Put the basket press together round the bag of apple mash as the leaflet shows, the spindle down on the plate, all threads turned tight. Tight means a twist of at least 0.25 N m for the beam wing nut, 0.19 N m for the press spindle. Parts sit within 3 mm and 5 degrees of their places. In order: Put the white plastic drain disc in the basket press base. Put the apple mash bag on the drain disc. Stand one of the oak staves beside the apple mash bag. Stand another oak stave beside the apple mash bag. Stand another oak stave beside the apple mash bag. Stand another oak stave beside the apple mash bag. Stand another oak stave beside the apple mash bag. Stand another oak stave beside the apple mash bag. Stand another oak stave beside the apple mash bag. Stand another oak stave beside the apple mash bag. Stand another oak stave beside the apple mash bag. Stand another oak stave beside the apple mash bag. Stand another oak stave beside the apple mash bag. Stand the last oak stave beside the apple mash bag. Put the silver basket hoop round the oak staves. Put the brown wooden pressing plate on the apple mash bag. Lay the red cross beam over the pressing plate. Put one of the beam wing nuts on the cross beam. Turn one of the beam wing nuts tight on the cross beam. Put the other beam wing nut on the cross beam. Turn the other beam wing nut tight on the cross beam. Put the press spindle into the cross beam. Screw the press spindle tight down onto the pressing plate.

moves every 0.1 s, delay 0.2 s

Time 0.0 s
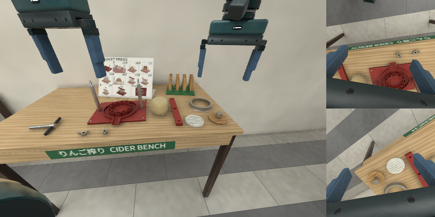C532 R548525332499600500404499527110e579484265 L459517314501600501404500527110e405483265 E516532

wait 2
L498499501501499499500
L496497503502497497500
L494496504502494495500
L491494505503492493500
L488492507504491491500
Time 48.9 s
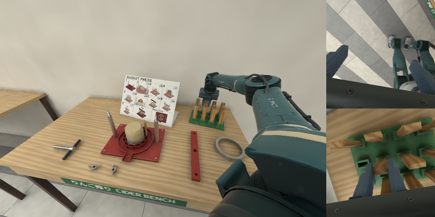C534 R579608420509596525594501465024e583539334 L391541248500600500590500544110e383520181 E465534

R500475500
R500462500499499500500
R500454500499497499500
R500447500500495499500
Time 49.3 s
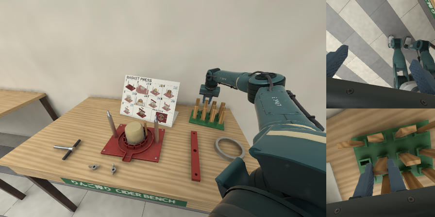C534 R579596420508597524594501466024e584536333 L391541248500600500590500544110e383520181 E465534

R497445499500493500500
R488452495500487500500
R476463492500480500500
R467481489500473500500
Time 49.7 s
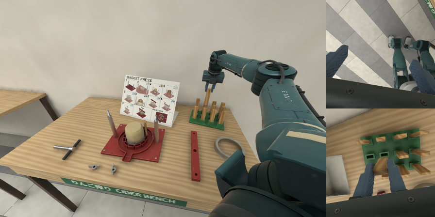C534 R576574419504596526598500482024e585528332 L391541248500600500590500544110e383520181 E465534

R463495487500469500500
R463502487500467500500
R464503487500466500500e502498499
R466504487500466500500
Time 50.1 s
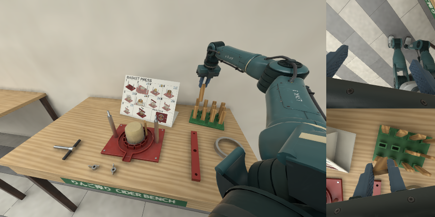C534 R562571414494596526598500522024e588528330 L391541248500600500590500544110e383520181 E465534

R467503488500467500500
R469504488499467500500
R471504488499467500500
R471504487500466501500
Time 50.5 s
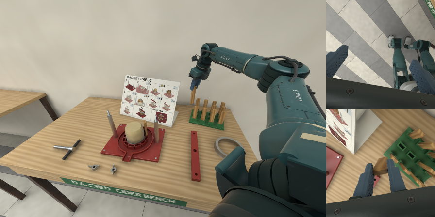C534 R546573408482597518571500571024e587527330 L391541248500600500590500544110e383520181 E465534

R472503486500467501500
R474503486500467500500
R474503486500467500500
R475503486500466500500
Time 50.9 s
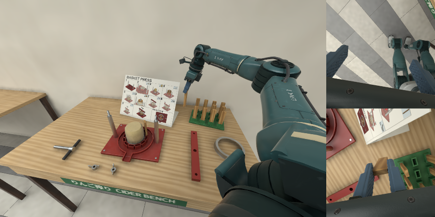C534 R536574403475596509534500594024e584528332 L391541248500600500590500544110e383520181 E465534

R476503485500466500500
R477503485500467500500e484498507
R477503484500467500500e483497507
R477502484500467500500e482499507
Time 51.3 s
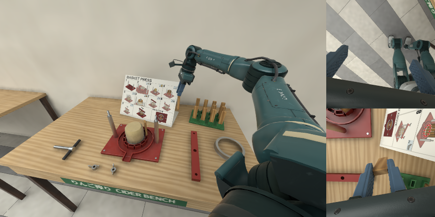C534 R525576397474597496484500599024e578528335 L391541248500600500590500544110e383520181 E465534

R478503483499467500500e482499505
R479503483499467500500
R479502483500467500500
R479502482500466500500
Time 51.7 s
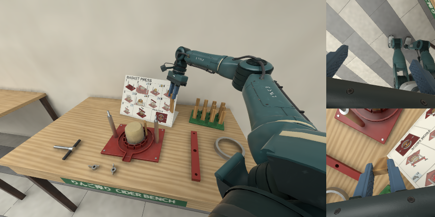C534 R516577390479596484439500579024e570528338 L391541248500600500590500544110e383520181 E465534

R479504482500466500500
R479504482500467501500
R480503481500467501500
R480503480500467500500
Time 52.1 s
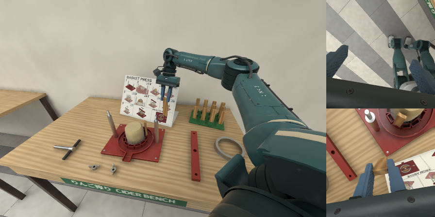C534 R505578381490596475406499534024e562528339 L391541248500600500590500544110e383520181 E465534

R479503480500467500500
R478503479500467500500
R478503478500467500500e480497501
R477504477500467500500e479495500
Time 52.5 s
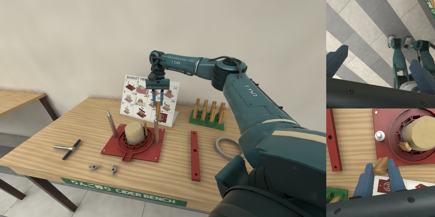C534 R497579373502596474400499490024e554528340 L391541248500600500590500544110e383520181 E465534

R475504476500467500500
R473508475500467500500
R472515475500468500500
R478529481500475500500
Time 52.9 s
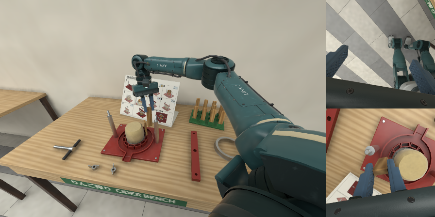C534 R486582363514596478417500444024e544527340 L391541248500600500590500544110e383520181 E465534

R486539488500483500500
R493538494499491500500
R498527498500497501500
R500514500
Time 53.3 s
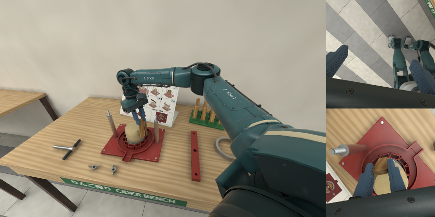C534 R479597357521596482437499423024e537534340 L391541248500600500590500544110e383520181 E465534

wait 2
R500500500
hold
R501502499500499499500
R501504498501499499500
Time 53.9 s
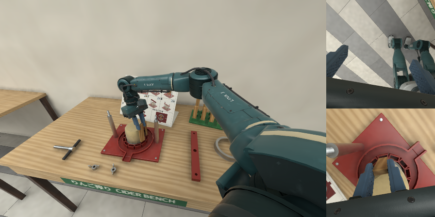C534 R479600357520597483437499423024e538535340 L391541248500600500590500544110e383520181 E465534

R500505498501499499500
R501505499
R500506500
R500506500
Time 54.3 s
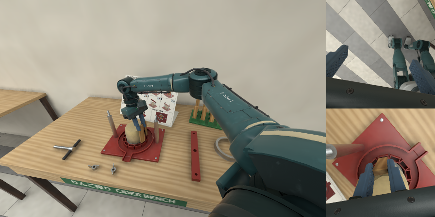C534 R480601356521596484438501422024e537536340 L391541248500600500590500544110e383520181 E465534

R500505500
R500505500
R500506500
R500506500
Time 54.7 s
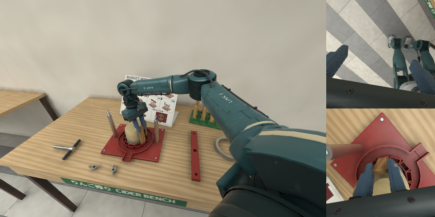C534 R480604356521596484438501422024e537537340 L391541248500600500590500544110e383520181 E465534

R500505500
R500505500
R500506500
R500505500
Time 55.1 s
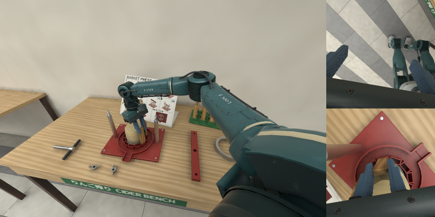C534 R480606356521596484438501422024e537538340 L391541248500600500590500544110e383520181 E465534

R500503500
hold
hold
R500500500
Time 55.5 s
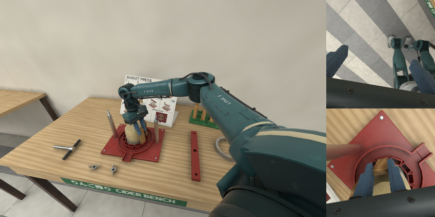C534 R480607356521596484438501422024e537539340 L391541248500600500590500544110e383520181 E465534

hold
hold
hold
R500500500500500500513
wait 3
R500496500
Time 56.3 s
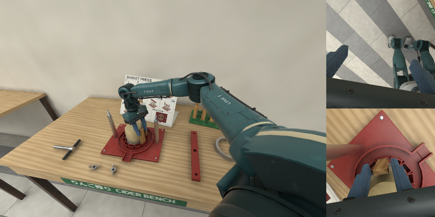C534 R480607356521596484438501422037e537539340 L391541248500600500590500544110e383520181 E465534

R500485500
R501472501500502500500
R505459504500507499503
R511454509499514499500
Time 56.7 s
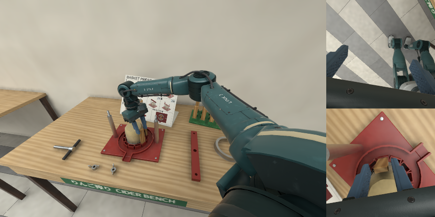C534 R480601356521596484437501423037e538536340 L391541248500600500590500544110e383520181 E465534

R519459515498523499500
R526470521498529498500
R528481523497533498500
R526490522497534498500
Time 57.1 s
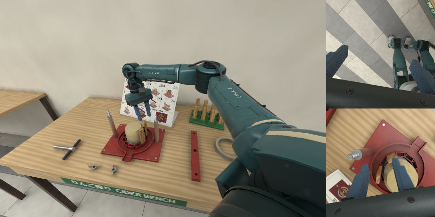C534 R487584363516596476416501446040e544530341 L391541248500600500590500544110e383520181 E465534

R524497521497533499500
R523500520497533499500e519500499
R522502520497534500500
R520502520497534501500
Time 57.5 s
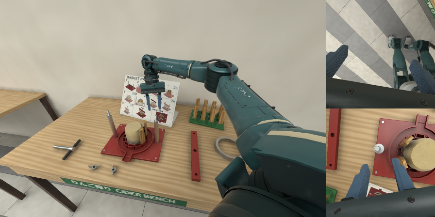C534 R499582373501594466400501500040e552530341 L391541248500600500590500544110e383520181 E465534

R519503519497533501500
R518503519497533501500
R518502519498533501500
R518502519498533501500
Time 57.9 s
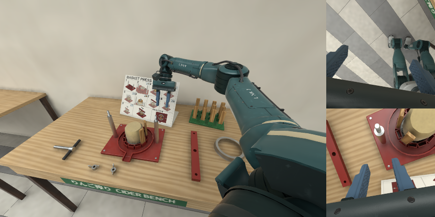C534 R507583380484592465410501543040e561532340 L391541248500600500590500544110e383520181 E465534

R518502519498534502500
R518502520498534503500
R518502521498534503500
R518502521499533503500e524500492
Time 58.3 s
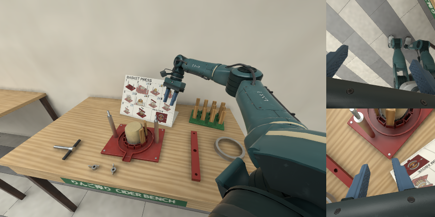C534 R515583388466591475442501582040e572534338 L391541248500600500590500544110e383520181 E465534

R518502521500533503500
R519502521500534503500
R520502521500534503500
R520502521500534503500
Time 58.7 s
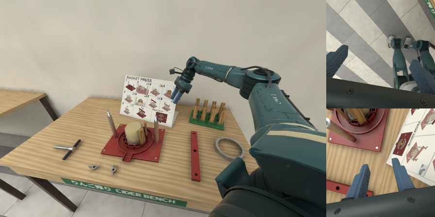C534 R524585399453588498495500600040e582535334 L391541248500600500590500544110e383520181 E465534

R521502522500533503500
R522502522501533503500
R522502523502534502500
R523502523502534502500
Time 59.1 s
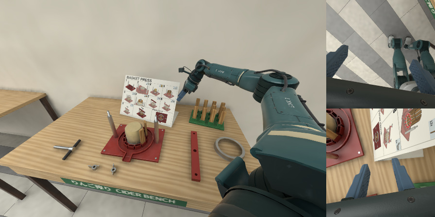C534 R533586408454586522544500590040e590536330 L391541248500600500590500544110e383520181 E465534

R524502523502534502500
R526502523502534502500
R527502523502534502500e501496499
R528503523503534502500e498496502
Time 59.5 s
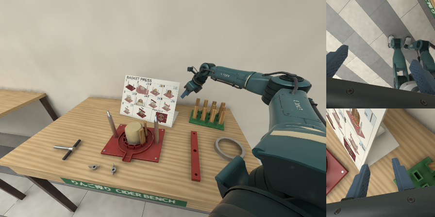C534 R543586417467584542578500562040e594537327 L391541248500600500590500544110e383520181 E465534

R529503524504534501500e494495504
R531505525503534501500e489497507
R533506526503535501500
R535511525503534500500
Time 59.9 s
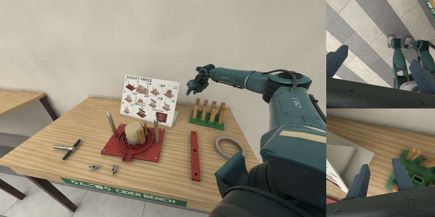C534 R555588427490582557599500517040e592534329 L391541248500600500590500544110e383520181 E465534

R536518526503532499500
R530523522502527499500
R517525513501516499500
R507521504501507500500
